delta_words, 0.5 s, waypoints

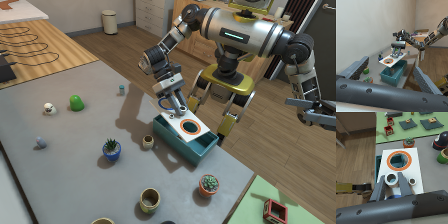R 93 415 462, 54 67 -52, -65 -7 -76, 28. L 406 295 372, -97 7 23, 24 33 91, 110. Base. Camera 572, 7 68 73, 99 -10 0

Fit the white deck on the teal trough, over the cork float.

R right 34 down 15 near 3 ccw 10 close 10 L right 0 B500500500
